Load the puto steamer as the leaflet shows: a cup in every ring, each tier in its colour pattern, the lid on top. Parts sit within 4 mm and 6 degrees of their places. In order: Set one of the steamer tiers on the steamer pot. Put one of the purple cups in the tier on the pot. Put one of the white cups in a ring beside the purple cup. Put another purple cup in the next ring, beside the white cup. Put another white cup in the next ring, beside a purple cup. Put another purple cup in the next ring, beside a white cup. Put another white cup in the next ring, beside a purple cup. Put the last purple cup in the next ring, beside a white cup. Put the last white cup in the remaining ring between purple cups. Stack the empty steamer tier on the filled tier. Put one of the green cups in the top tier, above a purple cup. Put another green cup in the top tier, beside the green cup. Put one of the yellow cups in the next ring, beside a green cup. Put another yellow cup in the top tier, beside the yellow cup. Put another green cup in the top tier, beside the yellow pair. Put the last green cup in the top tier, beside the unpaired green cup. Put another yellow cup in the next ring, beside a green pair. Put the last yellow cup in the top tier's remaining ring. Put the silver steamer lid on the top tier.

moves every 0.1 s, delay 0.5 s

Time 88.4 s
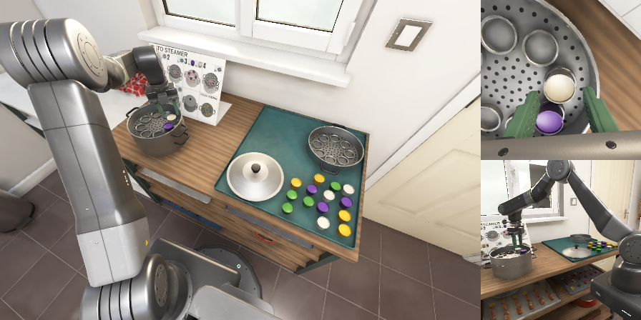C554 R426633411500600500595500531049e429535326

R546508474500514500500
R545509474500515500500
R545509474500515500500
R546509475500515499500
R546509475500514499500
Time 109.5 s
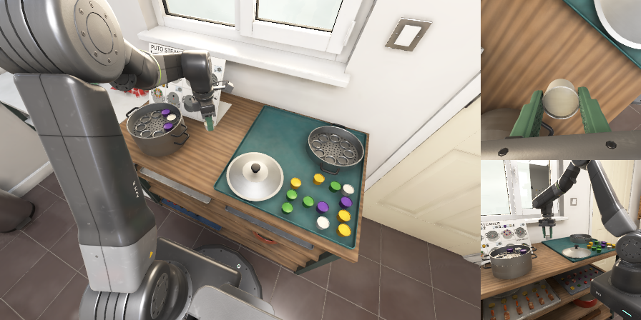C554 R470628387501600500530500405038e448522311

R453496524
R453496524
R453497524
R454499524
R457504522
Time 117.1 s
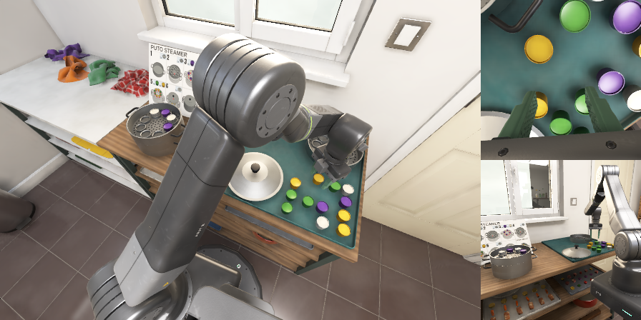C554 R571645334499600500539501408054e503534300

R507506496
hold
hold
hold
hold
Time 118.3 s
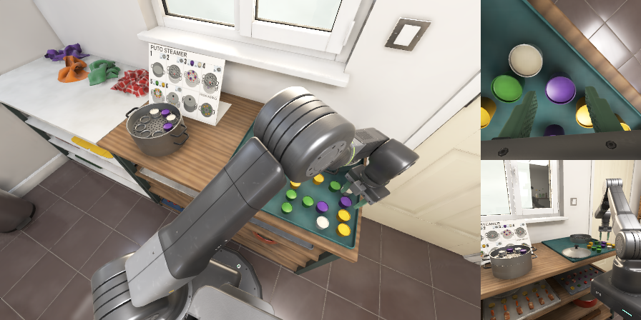C554 R596654322500600500539500408054e520547297

R498520499
R499515499
R499508499
R499502499
hold
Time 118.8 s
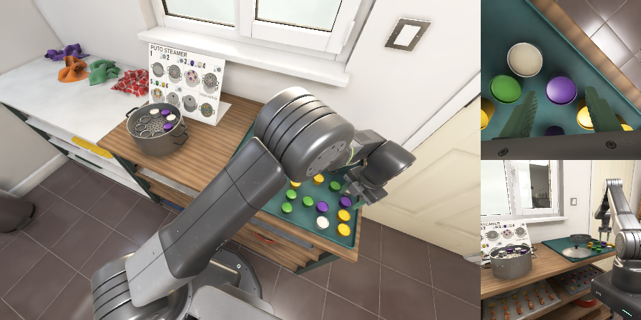C553 R595655322500600500539500408054e520548297

R499499500500500500480
hold
hold
hold
hold
hold
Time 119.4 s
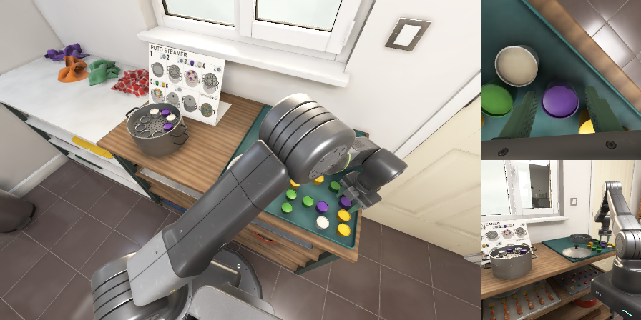C554 R595662321500600500539500408054e522551298

R498499499500500499495
hold
R499499500
hold
hold
R498486499
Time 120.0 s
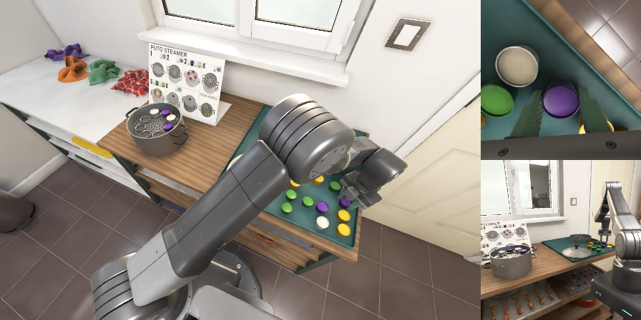C554 R595662322500600500539500408038e522551298

R498472500
R494459501
R489453504500499501500
R480452508
R471458513500498500500
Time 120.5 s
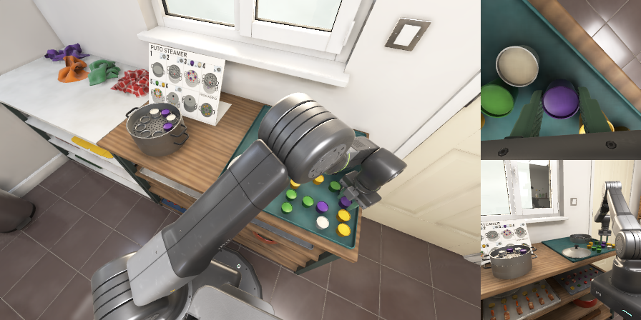C554 R595662322500600500539500408038e522551298

R462469517500497500500
R456479519500497500500
R452488520500496500500
R451494521500495501500
R451496521500495501500
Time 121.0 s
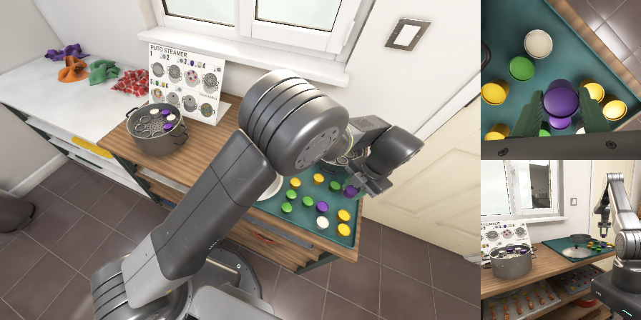C553 R590641324500600500540500408038e513539295

R451497522500495500500
R450497522500494500500
R450497521500494500500
R451497521500495500500
R450497521500495501500
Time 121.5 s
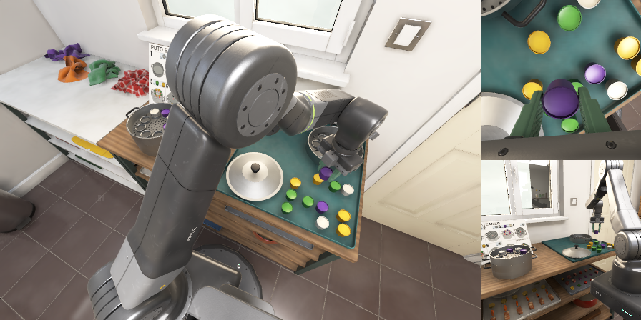C554 R567631334500600500547500412038e495527296

R450496522501494501500
R451497522501494500500
R451497521500495500500
R450497521500495501500
R450497521500494501500
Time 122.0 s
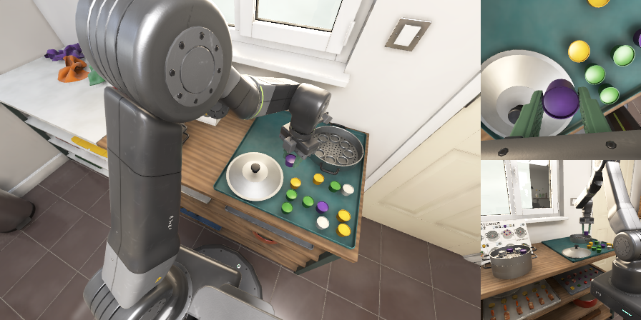C554 R540630347501600500556499417038e480520297

R451497521500494500500
R451497522500495500500
R451497522501495501500
R451497521501494501500
R451497521500494500500
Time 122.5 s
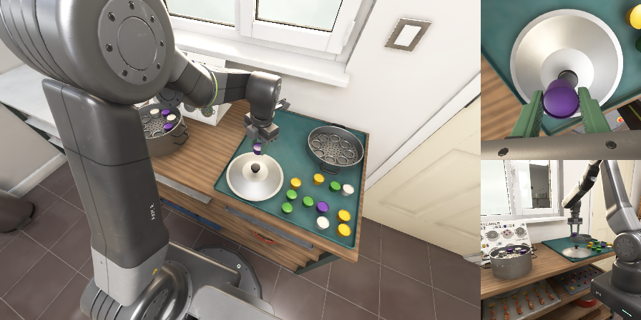C554 R516629358501600500563500422038e467517298

R451497522500495500500
R451498522500495501500
R451497521500494501500
R451497521500494500500
R451497521501495500500
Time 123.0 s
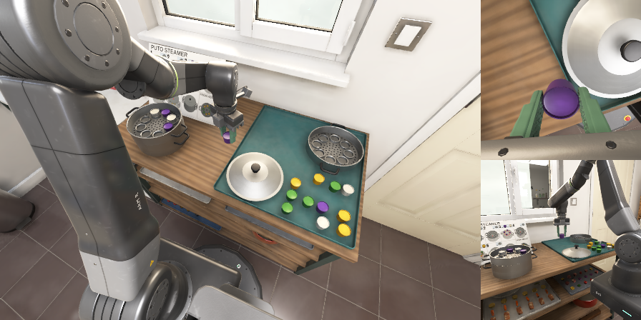C554 R486627371500600500572500431038e455516300

R451497521501495501500
R452497521500495501500
R452498521500494500500
R451497521500494500500
R451497521501495501500
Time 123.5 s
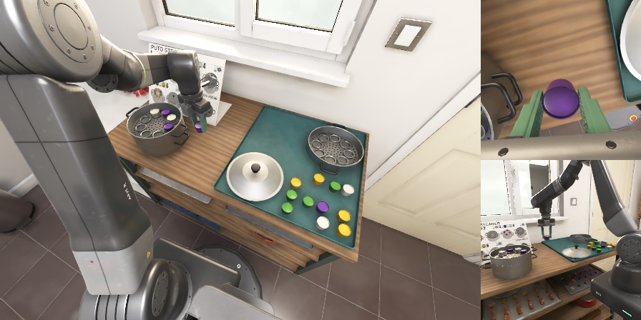C554 R459626383501600499579499439038e445519306

R452498521501495501500
R452497521500495500500
R452498521500496500500
R453501521501497501500
R456505520501498501500
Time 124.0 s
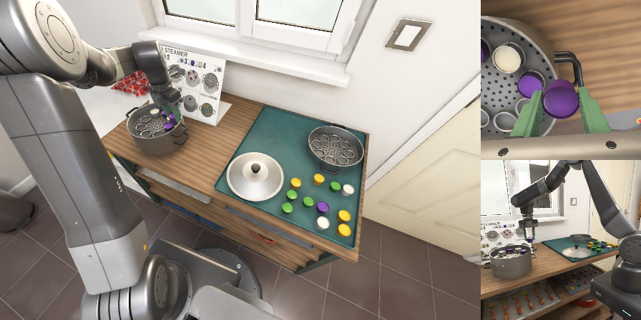C554 R432625395501600499585499447038e433524313

R461509517
R473512511
R486513505
R495508501
hold
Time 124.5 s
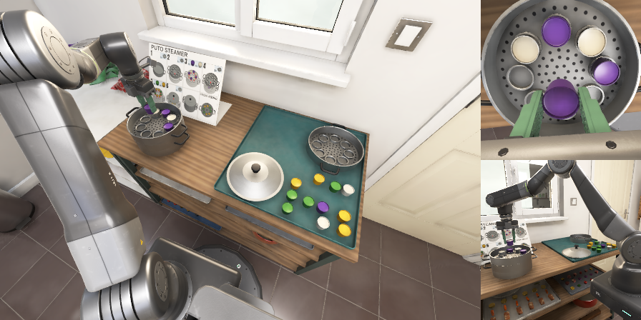C554 R406624408500600500589500454038e420534322

hold
hold
hold
hold
R503499498
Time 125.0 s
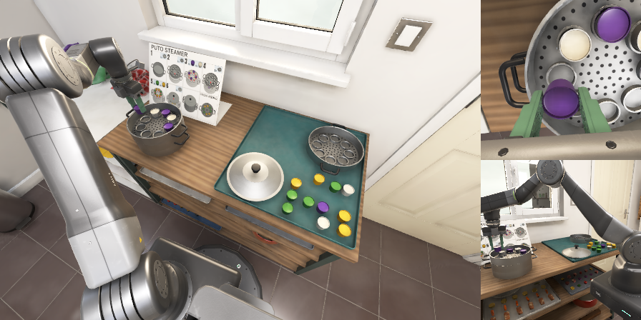C554 R393631413500600500589500455038e413542327

hold
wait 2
R501512499
R501524500
R501526500
R500521499
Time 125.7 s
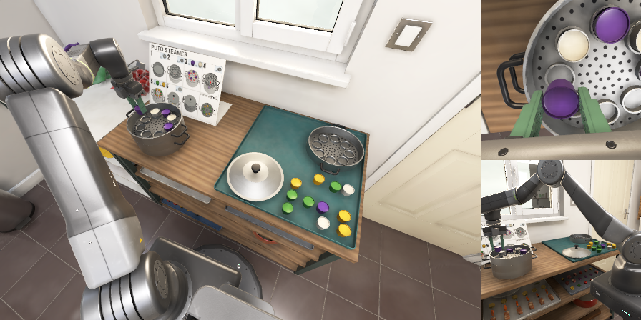C554 R393631413500600500589500455038e413542327

R500512498
R500504499500499500511
R501500499
R501500499500500500500
hold
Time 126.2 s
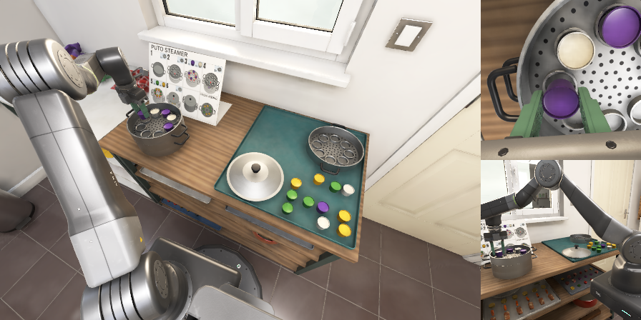C554 R393638414500600500589500455038e413545330

hold
hold
hold
hold
R501485499
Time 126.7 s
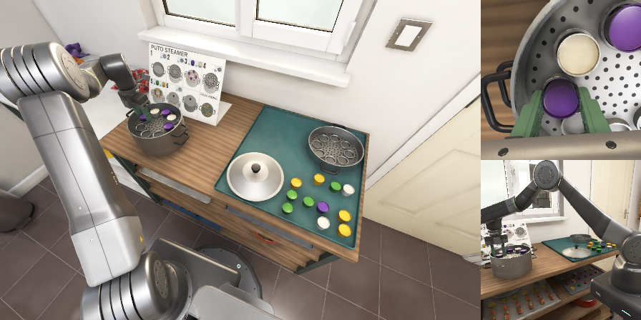C554 R393643414500600500590500455038e412546331

R502470498
R506457495
R512452491500500500505
R523455485
R533465478
R541481473
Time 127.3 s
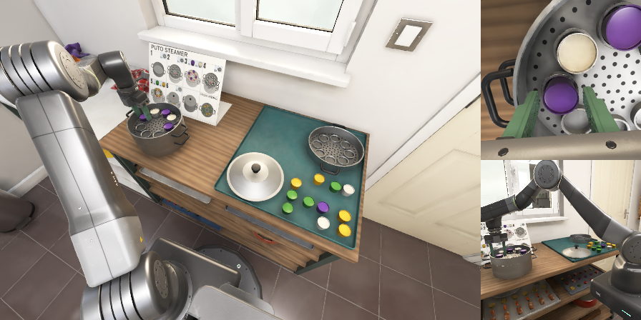C554 R393641413500600500590500455049e412545330

R545495471
R547504471
R547507470
R547508469
R547509470
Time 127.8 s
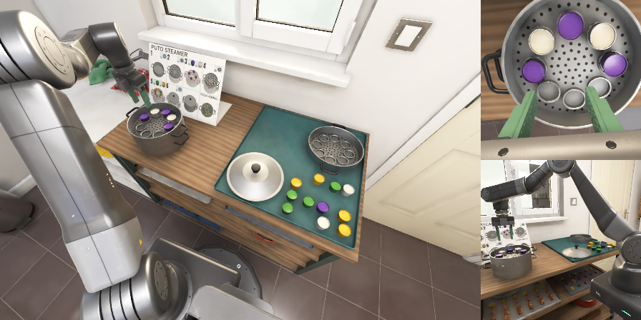C554 R405617406500600500590500455054e420532320

R546509470
R546509470
R546509470
R546509470
R546509470
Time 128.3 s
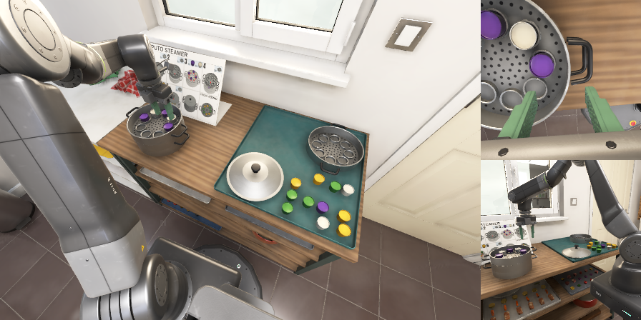C554 R431621390500600500590500455054e433521308

R546508470
R546509470
R546509471
R546509471
R545509470
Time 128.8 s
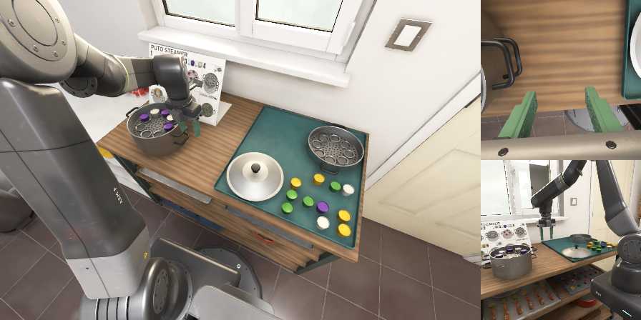C554 R457626374500600500590500455054e443515299

R545509470
R546509471
R546509471
R546509471
R546509470
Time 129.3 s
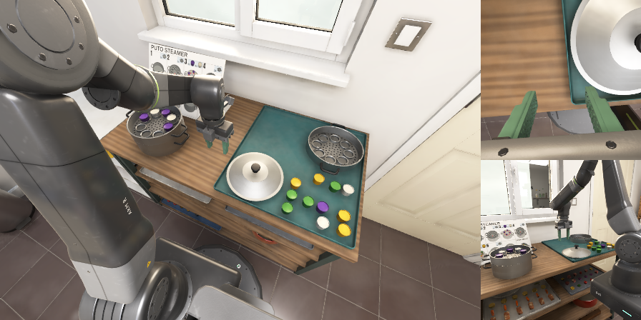C554 R480631360500600500590500455054e453513294

R546509471
R546510471
R546510471
R545509471
R546509471
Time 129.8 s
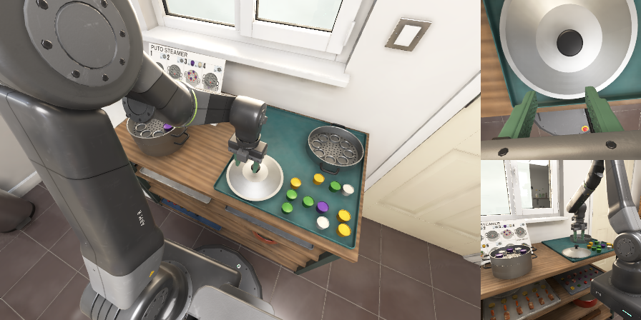C554 R508637342500600500590501455054e463513291

R546509471
R546509472
R546509472
R545510471
R542512473
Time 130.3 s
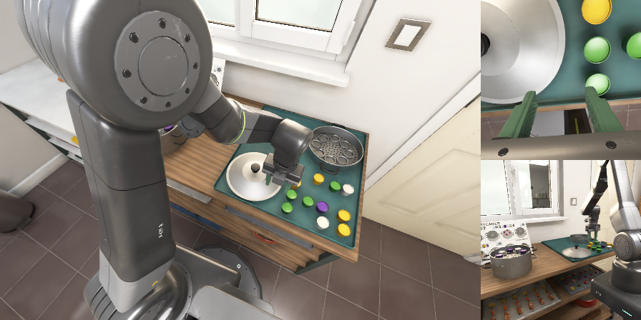C554 R533642326500600500590501455054e478517290

R538513476
R528513482
R517511489
R507506495
hold
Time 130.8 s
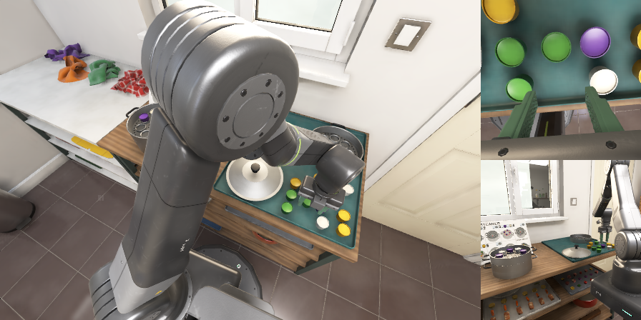C553 R559648310500600500590500455054e495523288

R499500499
hold
hold
hold
R498499500
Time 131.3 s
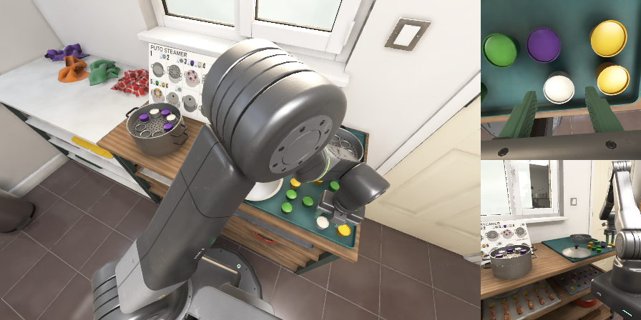C553 R570654303500600500590500455054e506530287

R497499501
hold
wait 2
R498509499
R498518498
R499519499
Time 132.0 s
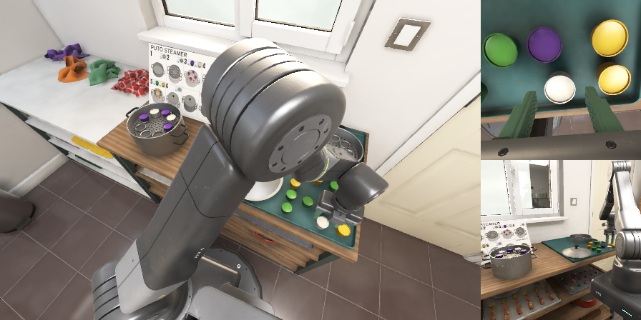C553 R569654303500600500590500455054e506529287

R498515499
R498509499
hold
hold
R499499500500500500480
hold
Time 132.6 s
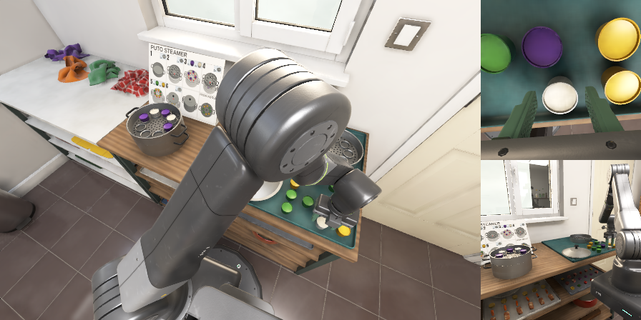C553 R569661303500600500590500455054e508532288

hold
hold
hold
hold
R499486499500500500495
R498472500
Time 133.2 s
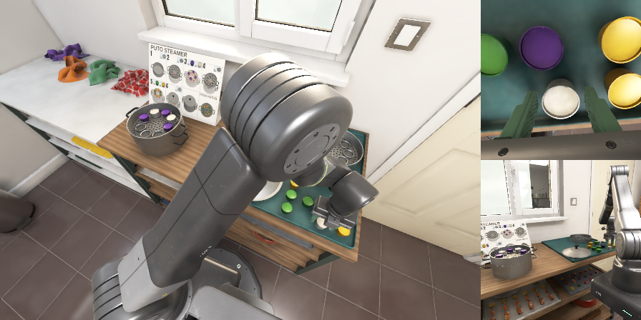C553 R569662303500600500590500455041e510534289

R493459503
R486454507
R475457512500499500500
R466464517500498500500
R459475521500496500500
R455484524500495501500
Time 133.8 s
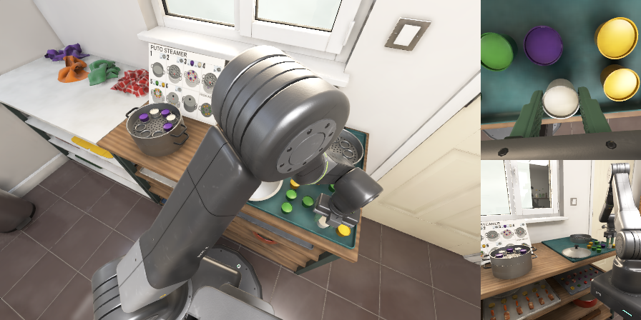C554 R569658303500600500590500455038e506530287

R453491525500494501500
R453495525501493501500
R452496525501493500500
R452496525500494500500
R452496525500493501500
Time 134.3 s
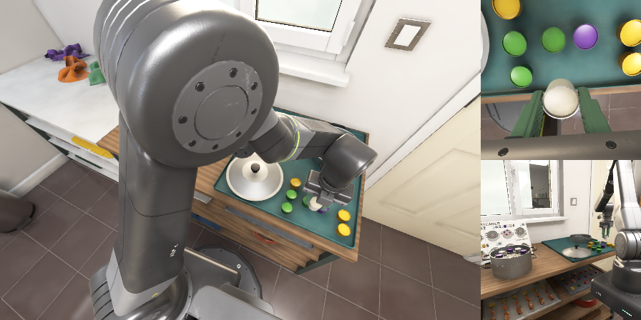C553 R555636311501600500591499458038e488518284

R452496526501493501500
R452496526501493500500
R452496525500493500500
R453496526500493501500
R452496526500493501500
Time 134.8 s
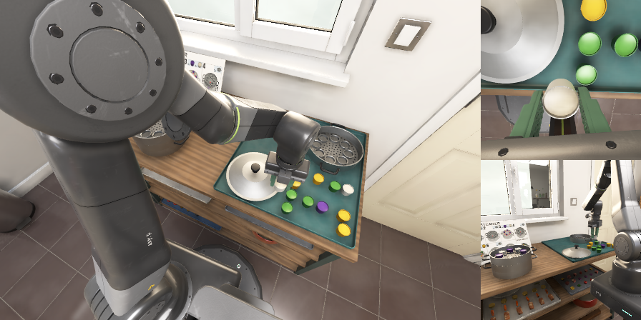C553 R529633325501600500595499470038e472513284

R452496526501493501500
R452496525501493500500
R453496526500494500500
R452496526500494501500
R452496526501493501500
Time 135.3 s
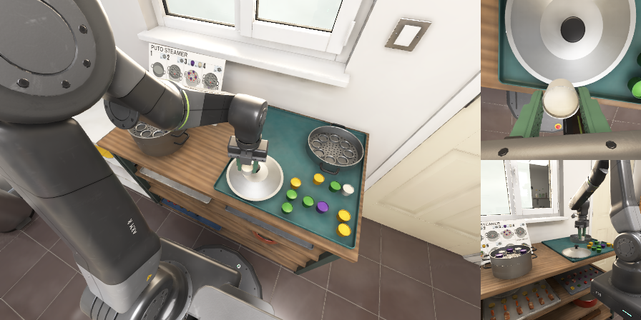C554 R503631339500600500599499483038e460511285

R453496526501493501500
R453496526500493501500
R453497527500493501500
R452497526500493500500
R452496526501493500500
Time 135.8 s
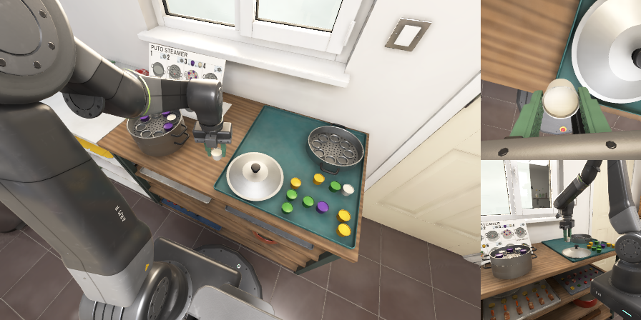C554 R477629354501600500600499495038e451511288

R453496526501493501500
R453496526500493501500
R453496526500493500500
R453496526500494500500
R453496525500494501500
